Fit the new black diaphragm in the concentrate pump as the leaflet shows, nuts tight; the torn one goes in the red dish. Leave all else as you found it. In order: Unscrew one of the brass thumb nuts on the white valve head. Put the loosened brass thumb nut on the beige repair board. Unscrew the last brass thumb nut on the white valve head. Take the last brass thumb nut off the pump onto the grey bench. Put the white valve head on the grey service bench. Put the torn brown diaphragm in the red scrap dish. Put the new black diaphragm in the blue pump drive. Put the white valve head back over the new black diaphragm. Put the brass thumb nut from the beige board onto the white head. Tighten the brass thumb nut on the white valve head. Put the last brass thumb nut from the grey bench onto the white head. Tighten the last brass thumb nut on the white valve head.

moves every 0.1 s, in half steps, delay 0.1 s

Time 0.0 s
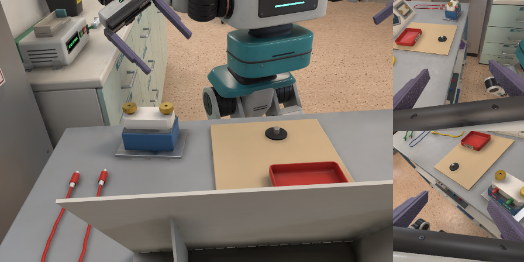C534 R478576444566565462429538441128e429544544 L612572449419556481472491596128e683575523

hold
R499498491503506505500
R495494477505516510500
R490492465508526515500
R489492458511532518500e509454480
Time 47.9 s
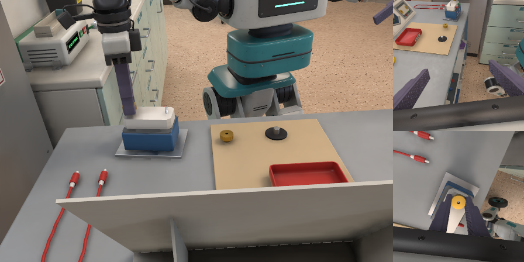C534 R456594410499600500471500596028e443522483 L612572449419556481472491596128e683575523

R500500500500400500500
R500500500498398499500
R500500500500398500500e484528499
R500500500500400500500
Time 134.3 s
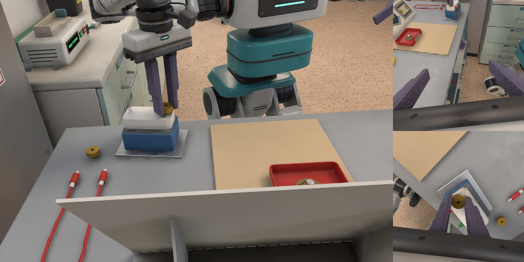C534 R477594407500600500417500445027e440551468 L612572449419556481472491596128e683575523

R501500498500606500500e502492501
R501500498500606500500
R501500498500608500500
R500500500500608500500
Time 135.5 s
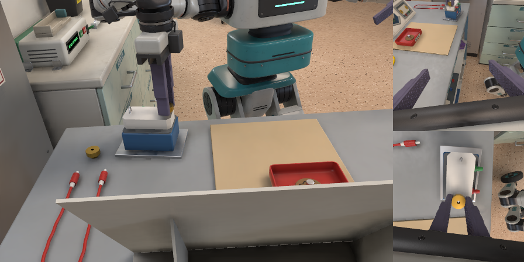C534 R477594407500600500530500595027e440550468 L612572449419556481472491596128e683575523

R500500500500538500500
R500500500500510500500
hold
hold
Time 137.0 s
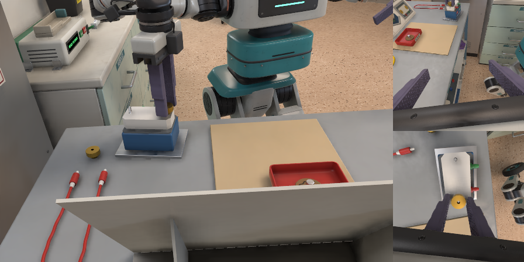C534 R477594407500600500524500597036e440550468 L612572449419556481472491596128e683575523

R500500500500394500500
R498500499500394500500e499498502
R498500499500394500500
R500500500500394500500
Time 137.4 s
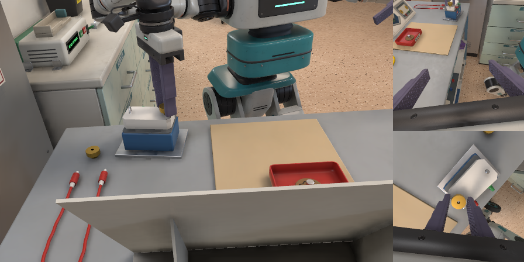C534 R477594407500600500445500583036e440550468 L612572449419556481472491596128e683575523

R500500500500394500500
R500500500500394500500
R500500500500394500500e499496502
R500500500501394498500
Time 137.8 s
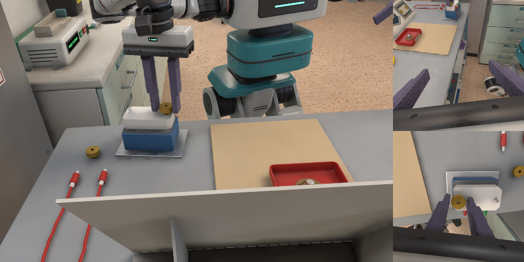C534 R477594407500600500401500517036e440551468 L612572449419556481472491596128e683575523

R502500501501394498500
R500502500500394500500
R500500500498394499500
R500500500500394500500
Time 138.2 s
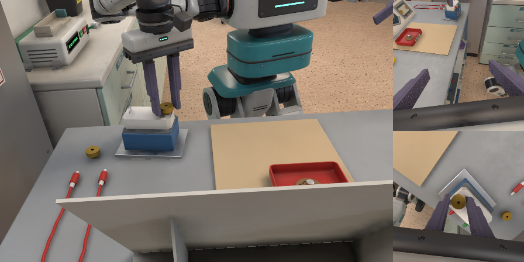C534 R477594407500600500420500439036e440551468 L612572449419556481472491596128e683575523

R500500500500394500500e499496502
R500500500500394500500
R500498500500394500500
R500500500500394500500
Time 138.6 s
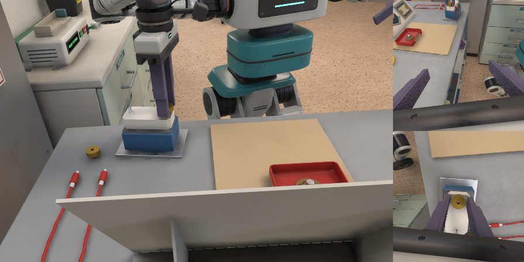C534 R477594407500600500490500401036e440551468 L612572449419556481472491596128e683575523

R501500498500394500500
R500500500500394500500
R500500500500392500500e499496502
R500500500500392500500
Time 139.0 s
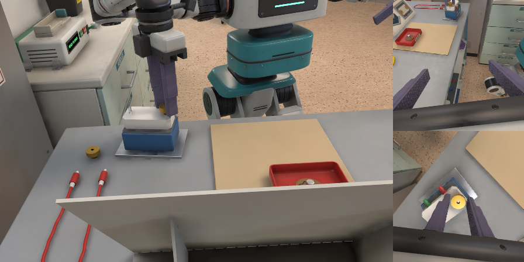C534 R477594407500600500566500425036e440552468 L612572449419556481472491596128e683575523

R500500500500394500500
R500500500499394502500
R500500500499394502500
R500500500500418500500
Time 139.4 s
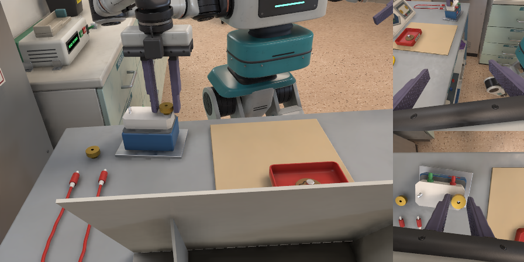C534 R477594407500600500600500497036e440552468 L612572449419556481472491596128e683575523

R500500500500462500500
hold
hold
R500500500500502500464
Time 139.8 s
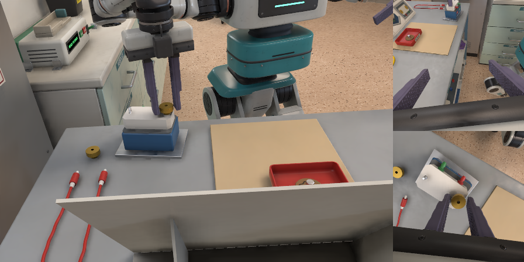C534 R477594407500600500594500534036e440552467 L612572449419556481472491596128e683575523

hold
hold
hold
hold
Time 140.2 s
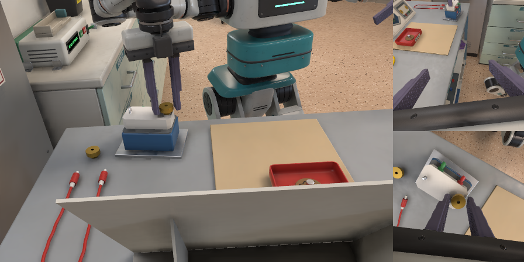C534 R477594407500600500594500534036e440552467 L612572449419556481472491596128e683575523

hold
R500500500500522500500
R500500500500562500500e499492504
R500500500500588500500
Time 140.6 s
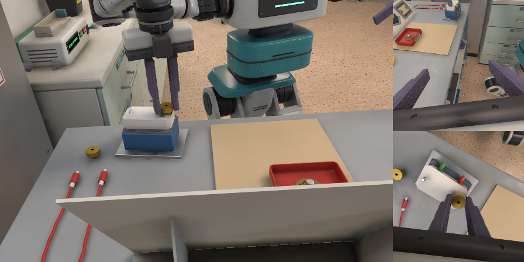C534 R477594407500600500596500527029e440552467 L612572449419556481472491596128e683575523

R500500500500594500500
R500500500500596500500
R500500500500596500500
R500500500500596500500
